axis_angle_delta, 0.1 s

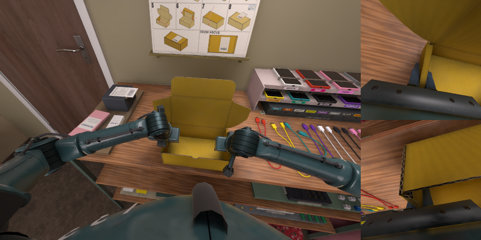R 461 -121 36, 53 0 -85, 0 100 0, 9. L 470 116 29, 43 0 -90, 1 -100 0, 10. Base. Head 8 45. Camera 108 11 518, 70 10 -71, 14 -99 0

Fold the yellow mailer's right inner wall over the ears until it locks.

right position: 0.4 -0.2 -1.1; rotation: 0.01 1.00 -0.08 6.6; gripper: 0.9
left position: 0.0 0.2 -0.5; rotation: 0.10 0.33 -0.94 0.5; gripper: 0.0
base: 0.0 0.0 0.0
head: 0.1 0.0
